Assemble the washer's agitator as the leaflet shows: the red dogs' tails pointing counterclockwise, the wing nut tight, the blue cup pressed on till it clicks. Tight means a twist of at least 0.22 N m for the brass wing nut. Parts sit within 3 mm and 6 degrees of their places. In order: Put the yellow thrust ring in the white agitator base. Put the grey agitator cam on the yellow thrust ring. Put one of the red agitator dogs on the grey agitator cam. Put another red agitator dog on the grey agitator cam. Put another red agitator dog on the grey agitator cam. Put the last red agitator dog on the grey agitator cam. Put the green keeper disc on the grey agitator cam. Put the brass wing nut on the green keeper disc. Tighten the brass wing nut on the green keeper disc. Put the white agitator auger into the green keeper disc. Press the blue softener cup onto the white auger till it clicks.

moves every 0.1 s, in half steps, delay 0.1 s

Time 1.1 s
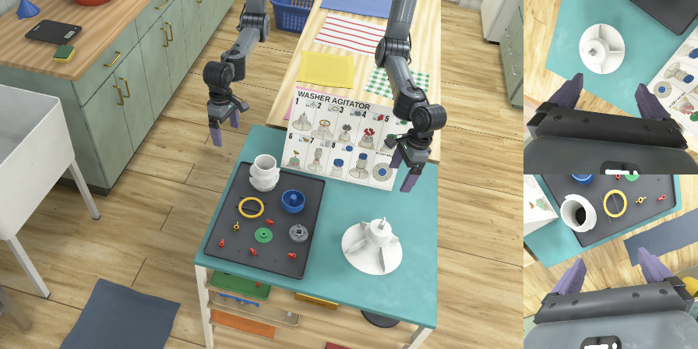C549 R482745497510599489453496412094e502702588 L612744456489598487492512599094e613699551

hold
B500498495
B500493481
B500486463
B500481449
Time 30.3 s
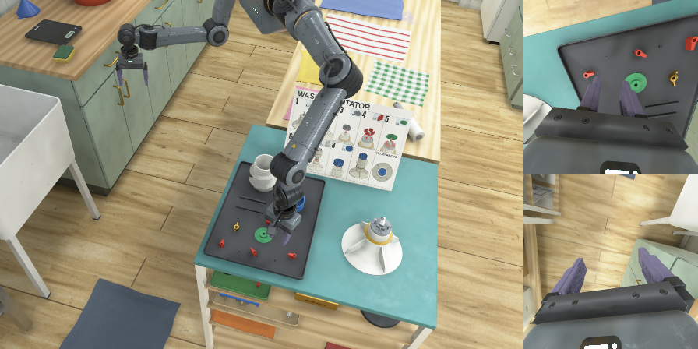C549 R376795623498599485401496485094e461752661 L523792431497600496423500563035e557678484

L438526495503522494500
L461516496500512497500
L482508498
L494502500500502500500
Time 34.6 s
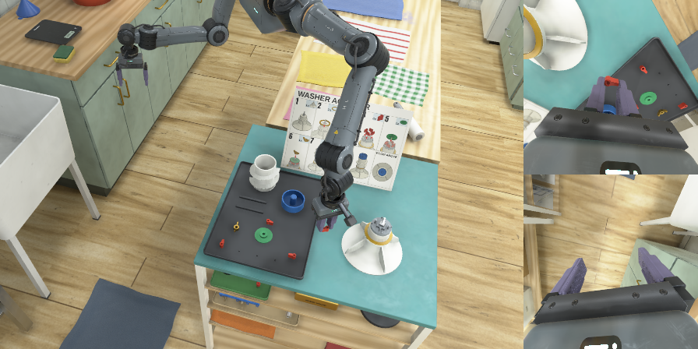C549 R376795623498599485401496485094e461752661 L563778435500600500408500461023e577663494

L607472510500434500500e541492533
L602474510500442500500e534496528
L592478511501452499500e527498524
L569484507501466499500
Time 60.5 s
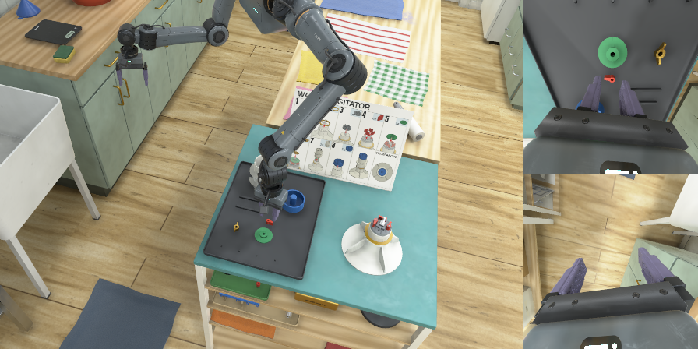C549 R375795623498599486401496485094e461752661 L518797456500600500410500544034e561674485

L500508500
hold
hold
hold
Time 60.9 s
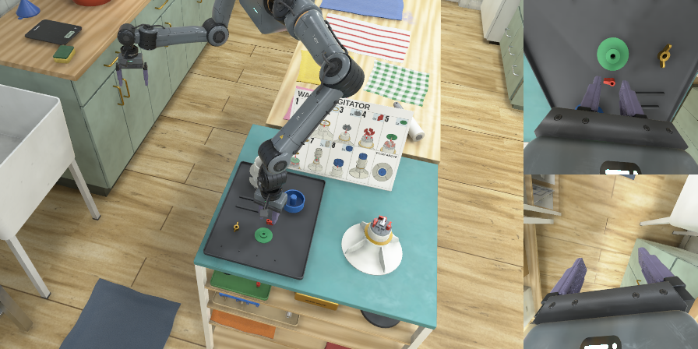C549 R376795623498599485401496485094e461752661 L518799455500600500410500544034e560675485

hold
L501514499
L501530499
L500532500
L500526500
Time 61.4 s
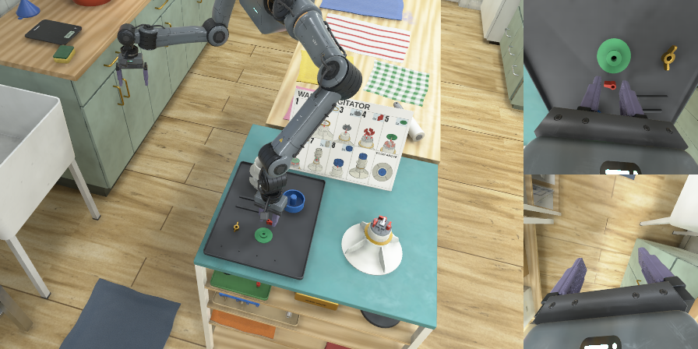C549 R376795623498599485401496485094e461752661 L518803455500600500410500544034e559677485

L501520499
L500516500
L500508500
L500502500
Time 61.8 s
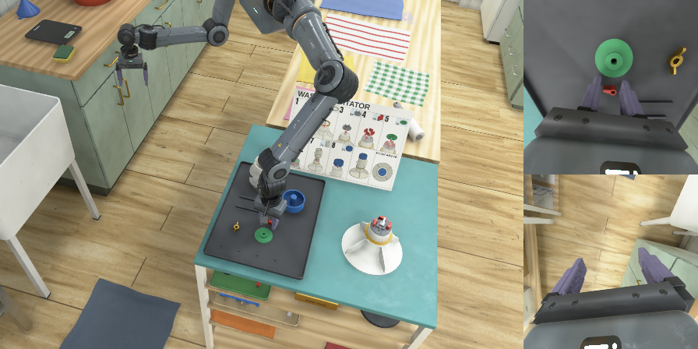C549 R376795623498599485401496485094e461752661 L518807455500600500410500544034e557680484

hold
hold
L500500500500500500484
hold
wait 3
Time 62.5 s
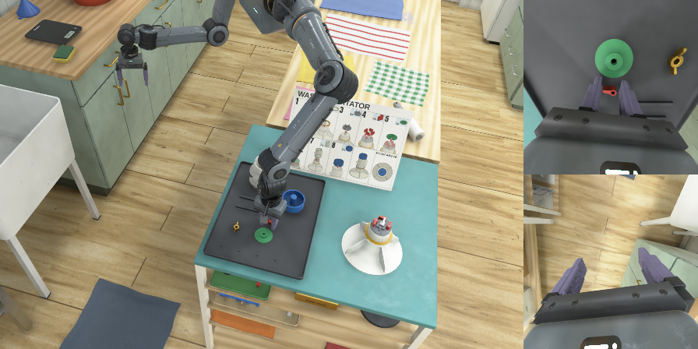C549 R376795623498599485401496485094e461752661 L518807455500600500410500544025e557680484

hold
hold
L500500500500500500492
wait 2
L500484500
L504464499
L523444492
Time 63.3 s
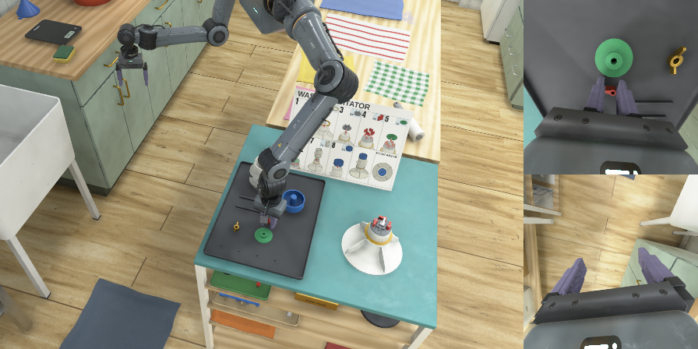C549 R375795623498599485401496485094e461752661 L518804455500600500410500544023e559677485

L543434485
L569434477501502501500
L587442474e543442523
L597450470e543450526
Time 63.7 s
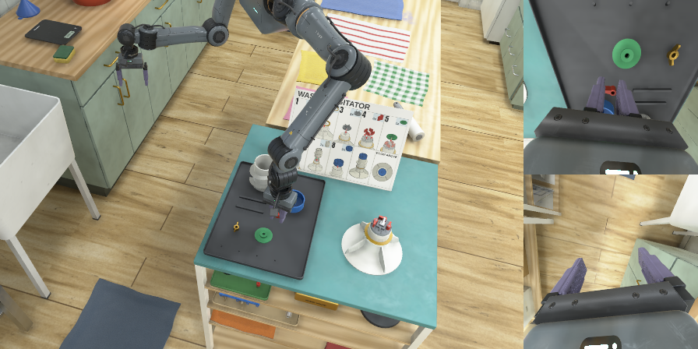C549 R375795623498599485401496485094e461752661 L528792452500600500410500544023e565668487

L599454468
L600456467
L600458467500502497500
L600458467
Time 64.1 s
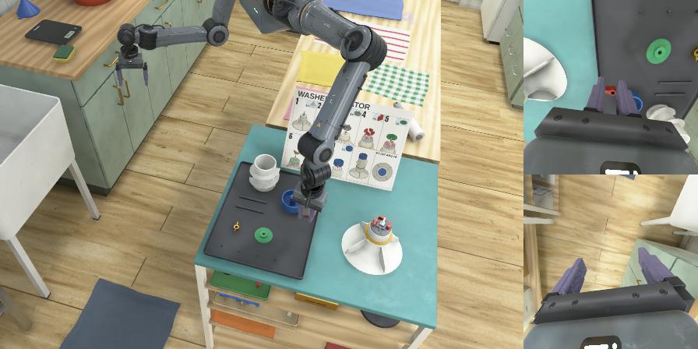C549 R376795623498599485401496485094e461752661 L549782445499600500410499545023e573657493

L600458467
L603460467
L602460469500502500500
L602462469
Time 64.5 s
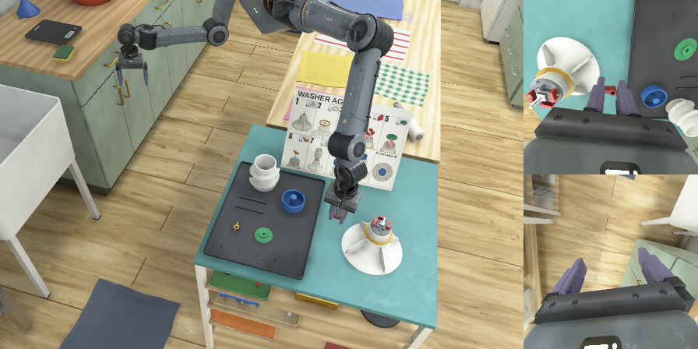C549 R376795623498599485401496485094e461752661 L575771437500600500411500546023e576651496

L600468467
L596480468
L586496472
L554514482
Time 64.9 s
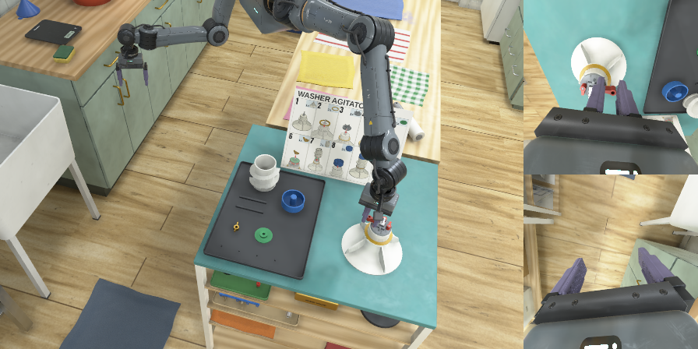C549 R376795623498599485401496485094e461752661 L596765430500600501411500546023e576655495

L521526494
L504522499
L501510499
hold
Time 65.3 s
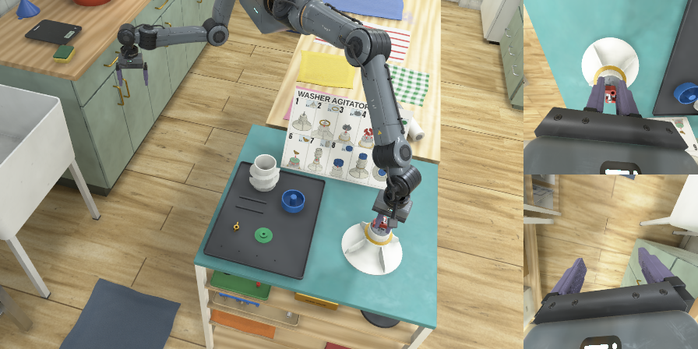C549 R375795623498599485401496485094e461752661 L601769429500600500411500546023e575659494

hold
hold
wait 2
L500502500499502501500
L499506501
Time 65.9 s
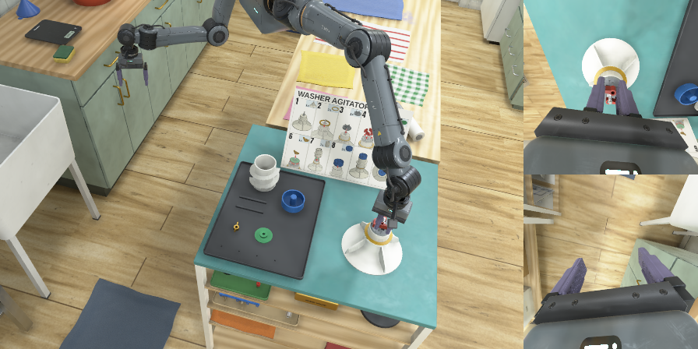C549 R376795623498599485401496485094e461752661 L602770429500600500412500547023e575659494

L499510501
L499510501
L499510501
L500512500
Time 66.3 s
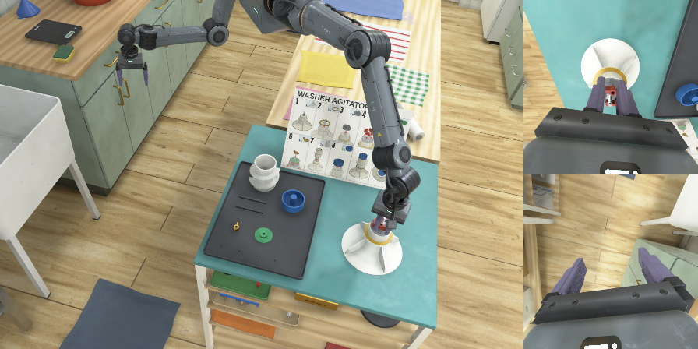C549 R376795623498599485401496485094e461752661 L601772429500600500412500547023e575660494

L500512500
L500510500
L500510500
L500510500
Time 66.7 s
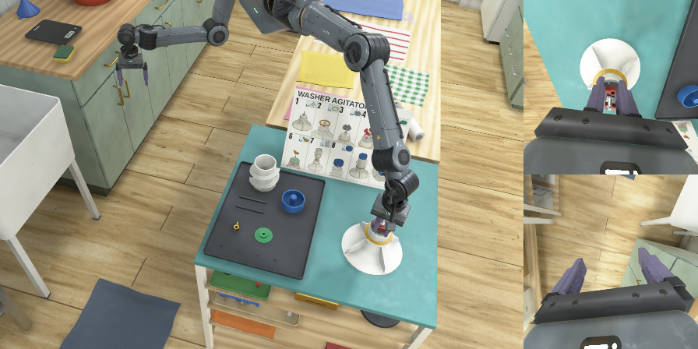C549 R376795623498599485401496485094e461752661 L601774429500600500412500547023e575662493

L500508500
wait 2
L499502501500500500510
L499502501500500500503
hold
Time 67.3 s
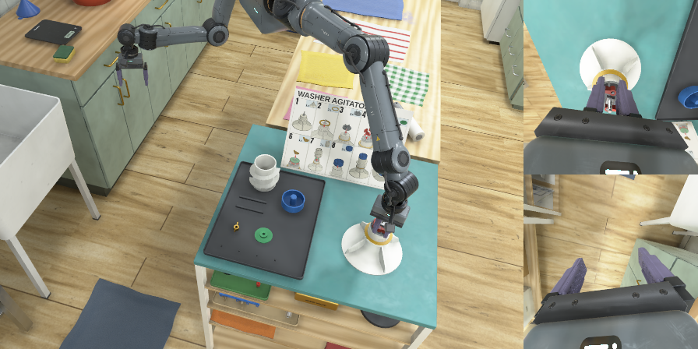C549 R376795623498599485401496485094e461752661 L601775429500600500412500547023e575663493

hold
L500500500
hold
hold
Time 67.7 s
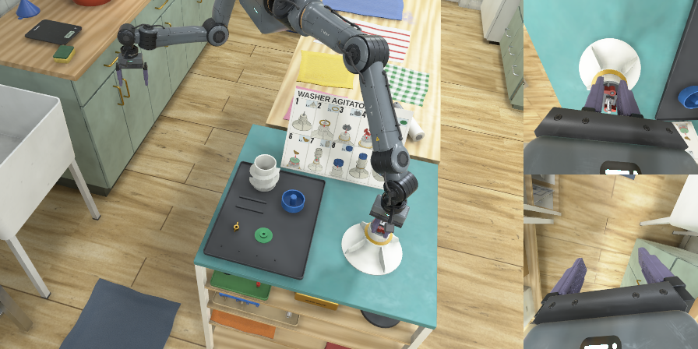C549 R376795623498599485401496485094e461752661 L601776429500600500412500547026e575663493

hold
L499484501499500501500
L491468502
L463470507496496501500e516462518
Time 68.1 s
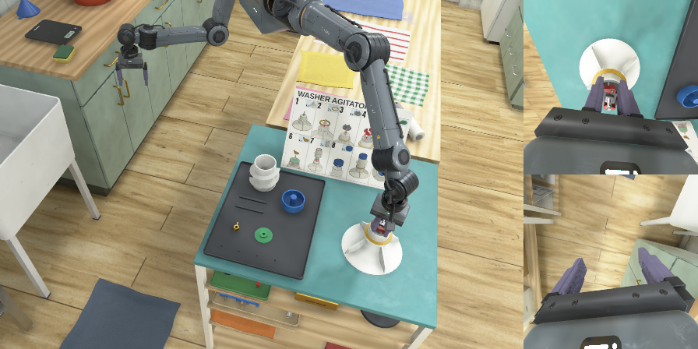C549 R375795623498599485401496485094e461752661 L601773429499600499412500547026e575661493

L429484514494492503513
L406500522491492505500
L399514523490490507500
L394522521488488505500
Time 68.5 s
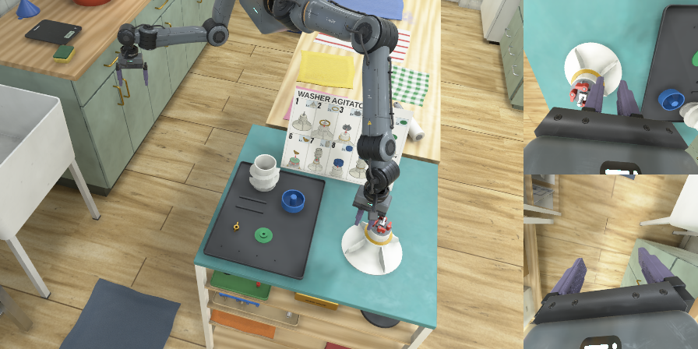C549 R375795623498599485401496485094e461752661 L585771433497600493409500542026e579653498

L394526521488486505500
L394528521488486505500
L396530523488488505500e503516497
L396530523486488505500e498522491
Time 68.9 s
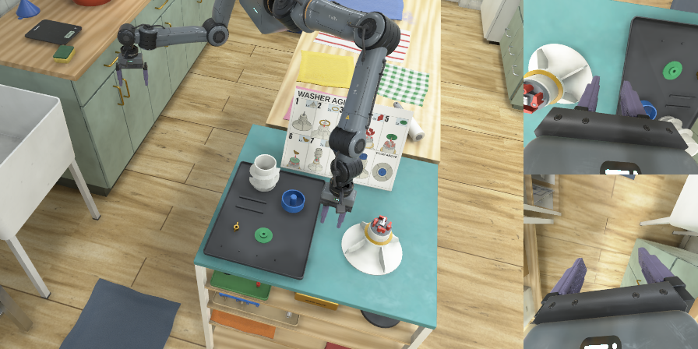C549 R376795623498599485401496485094e461752661 L559777438494598483405500531039e581653499

L397530521486486505500e491524487
L397530521487486504500e481530479
L397530521487488504500e474536475
L397534521487488504500e464540470
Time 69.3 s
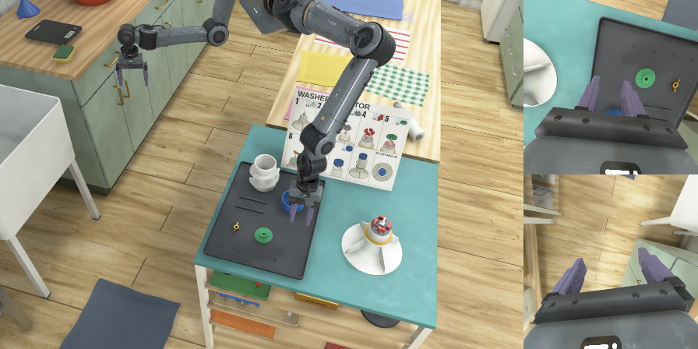C549 R376795623498599485401496485094e461752661 L539783442494596473403500523039e579658496

L402540520489488502500e456548467
L414546519490490501500e452552468
L430550516490492501500
L460546510
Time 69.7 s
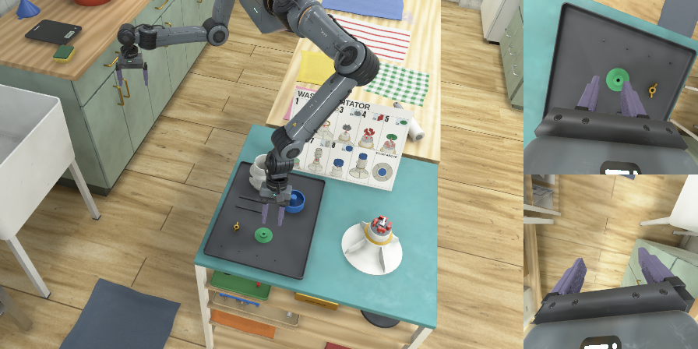C549 R375795623498599485401496485094e461752661 L518792446495593464401500515039e569668489

L486534502497498500500
L499520499
L500508500
hold
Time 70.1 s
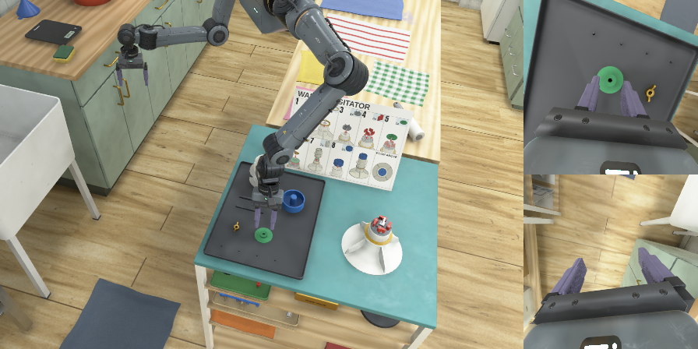C549 R376795623498599485401496485094e461752661 L515799447495592462401500513039e563674486

hold
hold
hold
L500516494501498501500
L499530490
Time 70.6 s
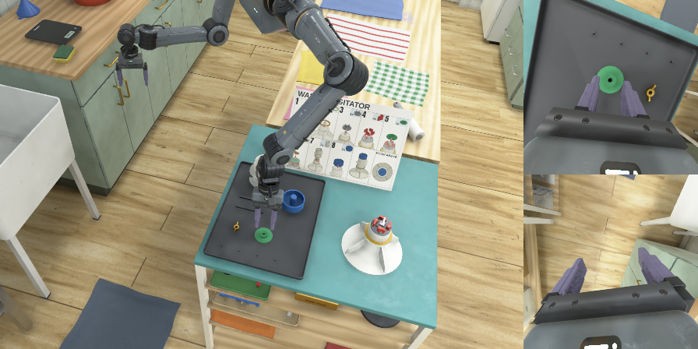C549 R376795623498599485401496485094e461752661 L515799447495593462401500513039e563674486

L498530489
L498522491
L499518493
L500516492
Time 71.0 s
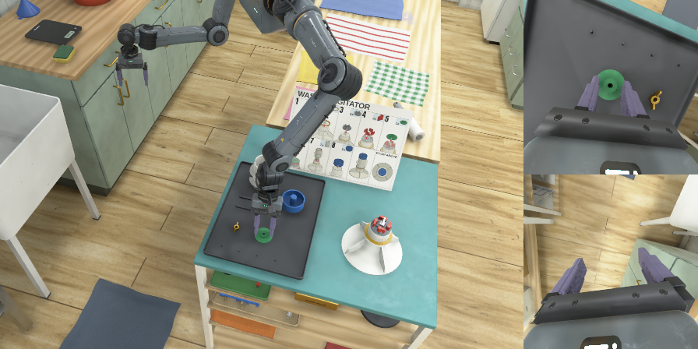C549 R376795623498599485401496485094e461752661 L514805445495593463401500512039e559678485

hold
L500504500
hold
L500500500
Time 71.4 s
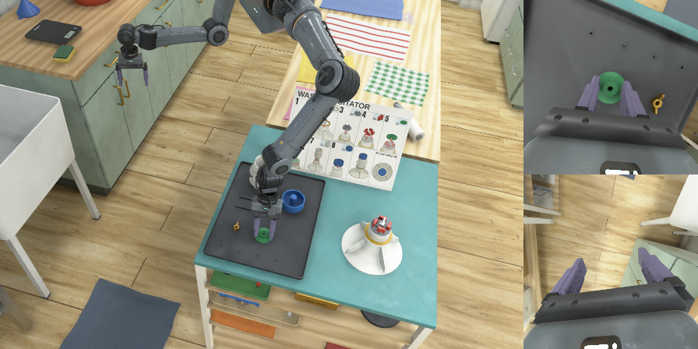C549 R376795623498599485401496485094e461752661 L514807444495593463401500512039e558679485

L500498500500500500479
hold
L500500500
hold
hold
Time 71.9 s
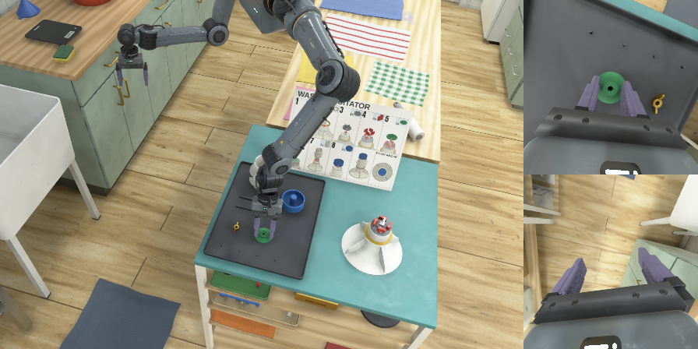C549 R376795623498599485401496485094e461752661 L514807444495593463401500512038e558679485

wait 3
L500500500500500500492
hold
hold
L500482500
L504462499500498500500
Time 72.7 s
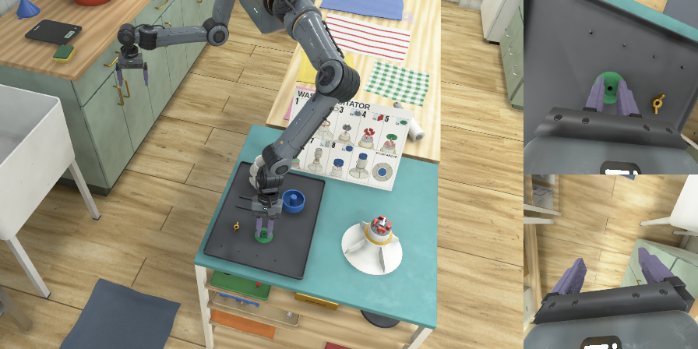C549 R376795623498599485401496485094e461752661 L514807444495593463401500512024e558679485

L524442497500494500500
L548430493500490500500
L577430492500486500500
L594436490500482500500
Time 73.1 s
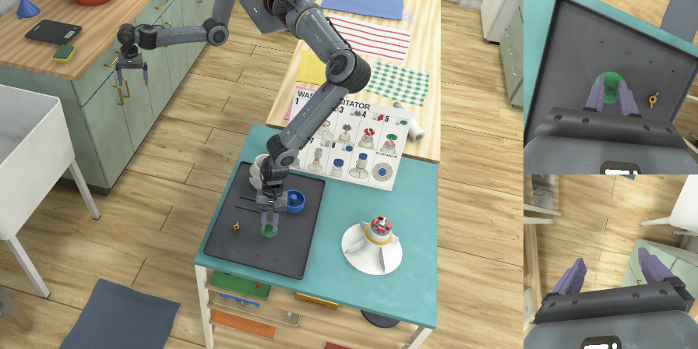C549 R375795623498599485401496485094e461752661 L520795444497593462400500508024e566671487

L605444490500480500500e558446539
L608448490500478500500e555454542
L608450490500478500500e547454541
L609452489501478499500e541456541
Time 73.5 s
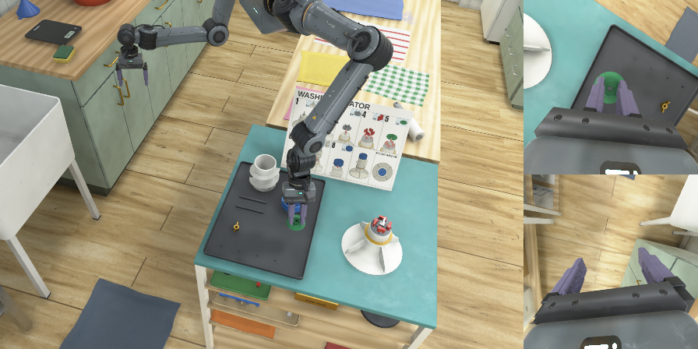C549 R376796623498599485401496485094e461752661 L542782441502592462400499493024e579659496

L609452489500476500500
L609452489500476500500
L609454489500478500500
L609454489500478500500e525470539
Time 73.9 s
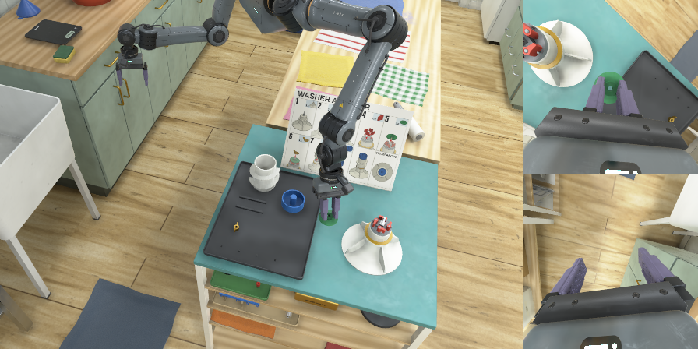C549 R376795623498599485401496485094e461752661 L566771439509593463403500475024e587649505

L609454489500478500500e523476536
L611458490501480499500e520484531
L608472490501484499500e515492522
L595488491500486500500
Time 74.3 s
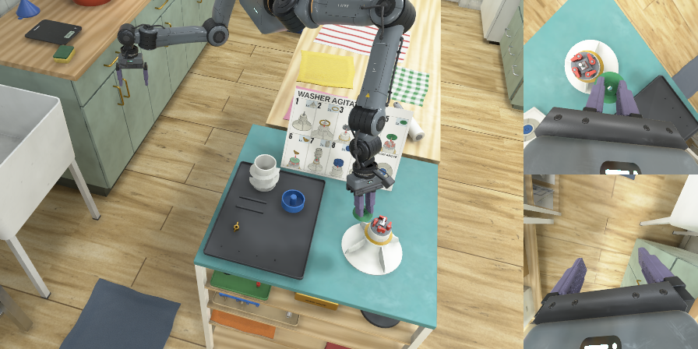C549 R376795623498599485401496485094e461752661 L594761436515593466409500458024e593644514

L560510494499490499500
L524524497
L503522500500498500500
L500508500
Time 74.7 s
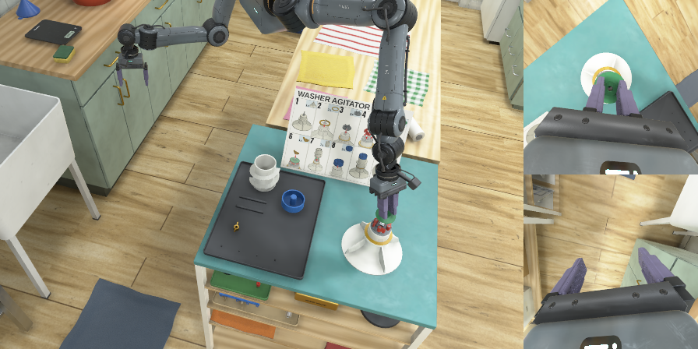C549 R376795623498599485401496485094e461752661 L605763435518593467412500453024e593646513

L500502500
hold
hold
hold
hold
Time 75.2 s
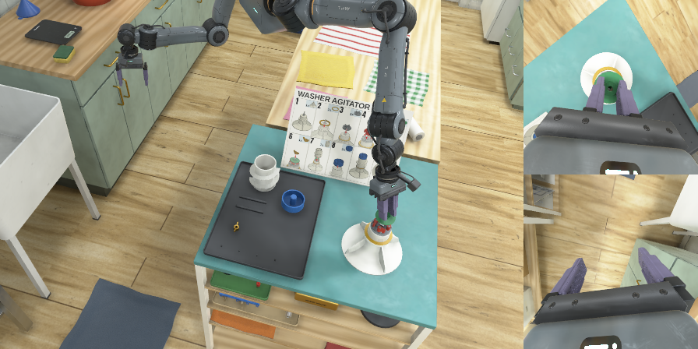C549 R376795623498599485401496485094e461752661 L605764435518593467412500453024e593647513

L500502500
L499508499
L499510499
L500510500
L501510501
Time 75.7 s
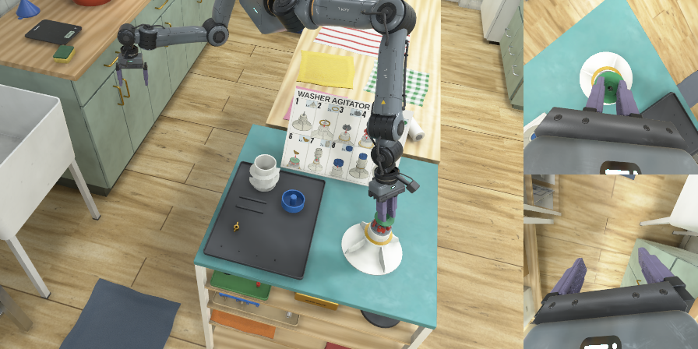C549 R376795623498599485401496485094e461752661 L605765435518593467412500453024e593647512

L500514500
L500512500
L500510500
L500510500
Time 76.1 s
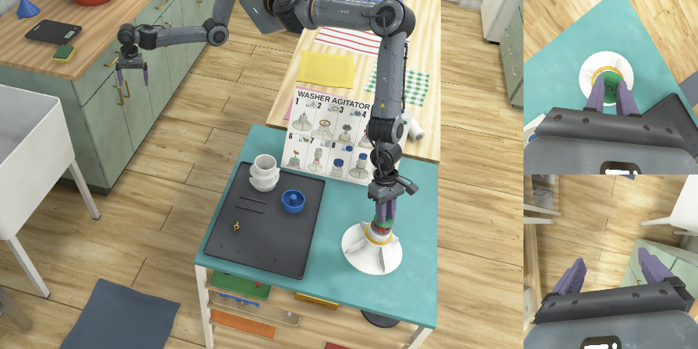C549 R376795623498599485401496485094e461752661 L605768435518593467412500453024e593649511

L500512500
L500512500
L500510500
L500508500
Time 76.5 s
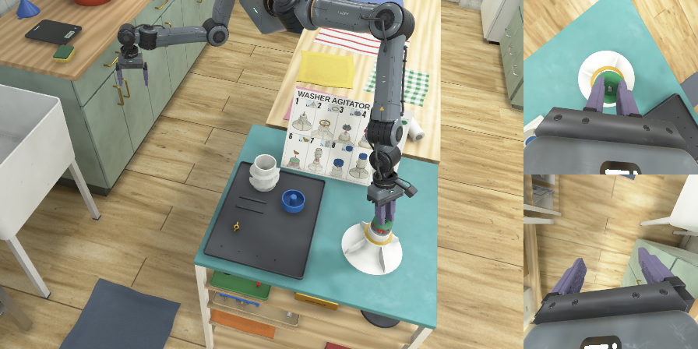C549 R376795623498599485401496485094e461752661 L605770435518593467412500453024e592650510

hold
hold
L500502500500500500512
hold
hold
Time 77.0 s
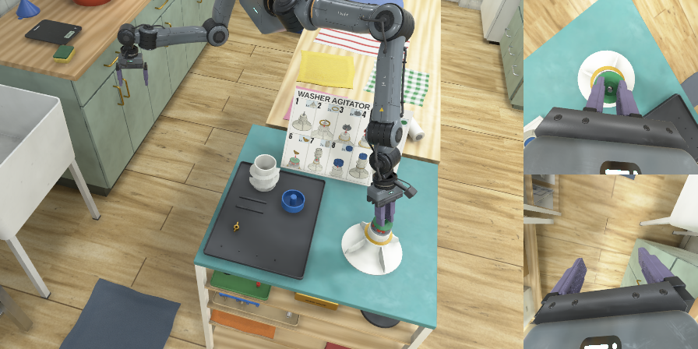C549 R376795623498599485401496485094e461752661 L605771435518593467412500453024e592651510

hold
hold
hold
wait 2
L500482500
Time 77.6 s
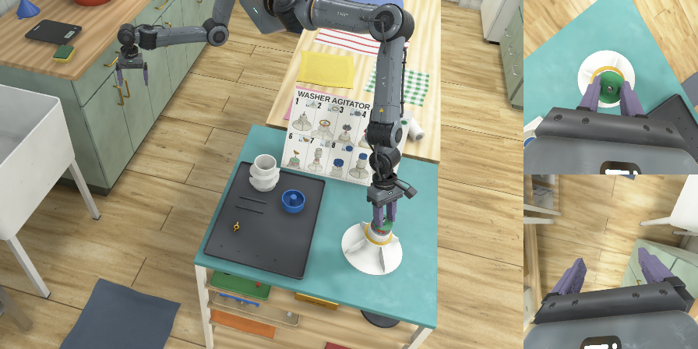C549 R376795623498599485401496485094e461752661 L605771435518593467412500453036e592651510

L494464503500496500500
L469462507501482501500
L436472510506466503495
L407498515507450505500
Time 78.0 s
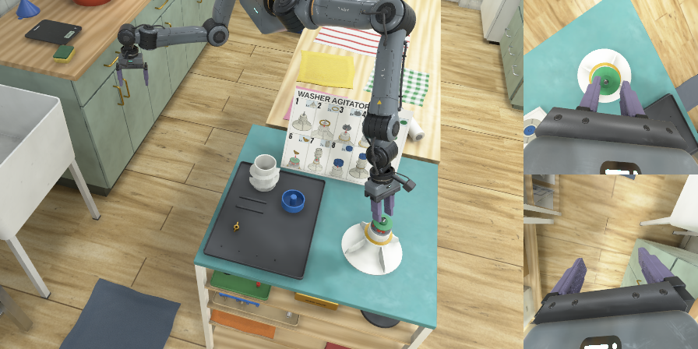C549 R376796623498599485401496485094e461752661 L600765436520593469417499445036e592647512

L392522518507440507500e473540457
L386534521508434509500e464554446
L386538521507428510500e456558443
L385542520505426512500e450560446
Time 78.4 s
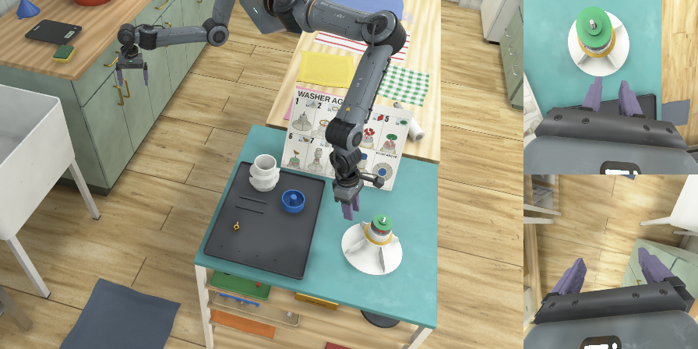C549 R376795623498599486401496485094e461752661 L576769441525596485451499413031e586654503

L385542520505424512500
L383542521502422511500
L383542518500420511500
L383542518498420513500
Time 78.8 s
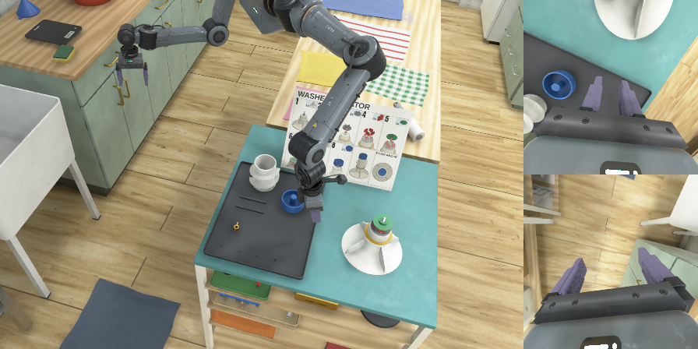C549 R376795623498599485401496485094e461752661 L547780445519598502515500401031e571668490

L383540518495420513500
L383540515494422511500
L382542514494424511500
L385540514493428510500
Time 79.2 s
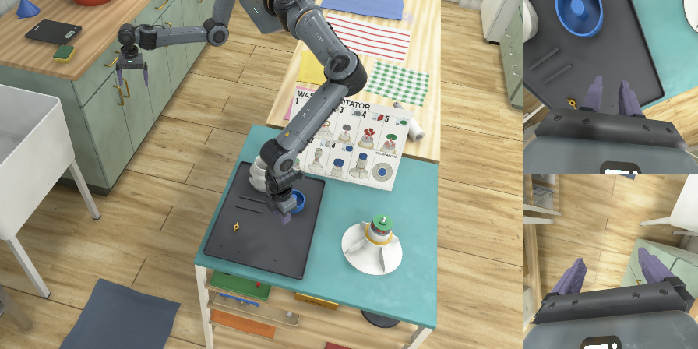C549 R376795623498599486401496485094e461752661 L525788448509599506562500422031e563674486

L388540514491432508500
L392538513490440507500
L402534512493450504500
L429524506494464503500
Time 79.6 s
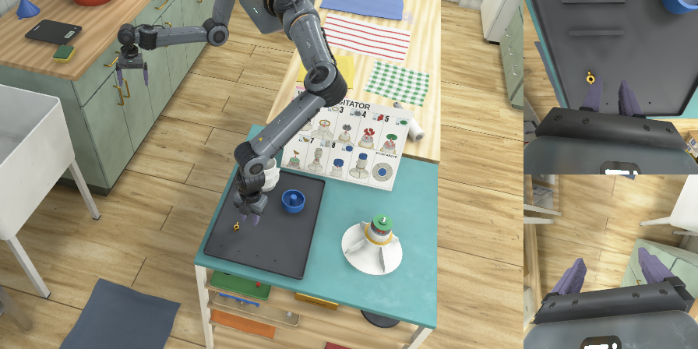C549 R376795623498599486401496485094e461752661 L498797452501600502593500463031e547683482

L459514503496478501500
L480508502499490501500
hold
hold
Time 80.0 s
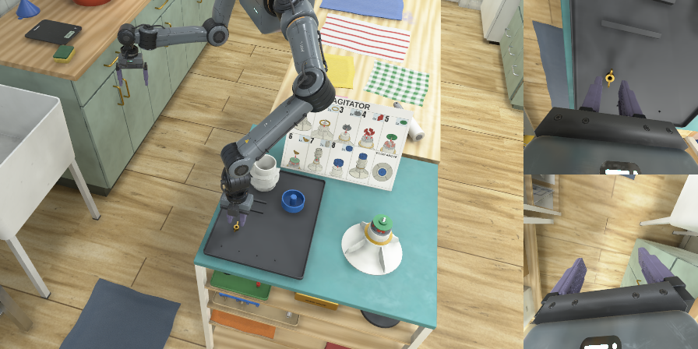C549 R376795623498599485401496485094e461752661 L492799452500600501596500474031e543685482

hold
L500500500
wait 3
L500516500500498500500e487500498
L499532499
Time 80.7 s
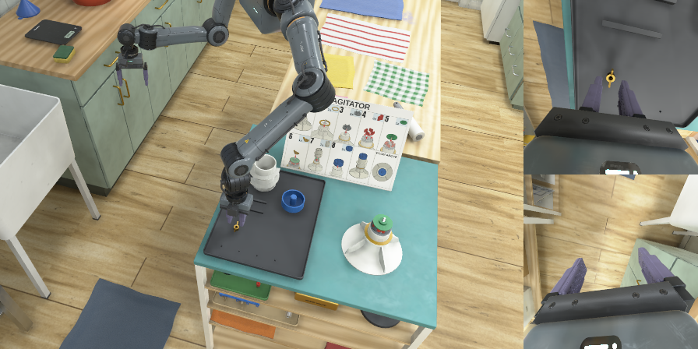C549 R376795623498599485401496485094e461752661 L492800452500600500596500473031e543685482

L497532500
L501528501
L501522499499500501500
L501518499
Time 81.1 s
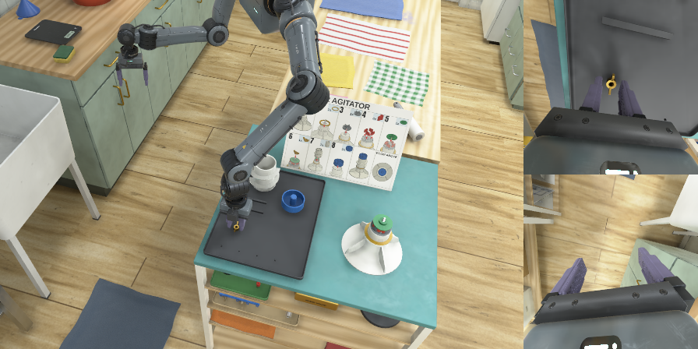C549 R376795623498599485401496485094e461752661 L491807452500600500597500474031e539687482

L500510500
hold
hold
hold
L501500501500500500480
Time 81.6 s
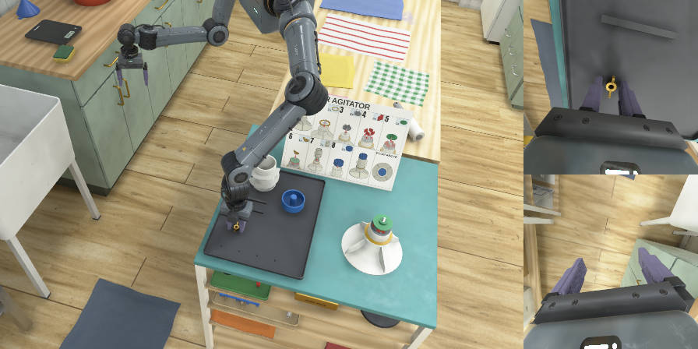C549 R376795623498599485401496485094e461752661 L491808452499600500597501474031e538689482

hold
L500500500
hold
hold
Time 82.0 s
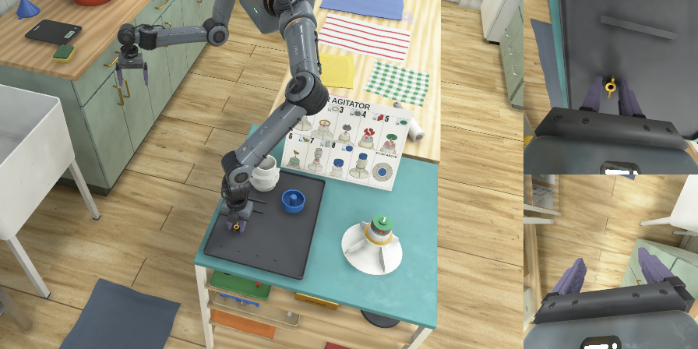C549 R376795623498599485401496485094e461752661 L491808452499600500597501474027e538688482

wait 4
L500500500500500500490
hold
hold
hold
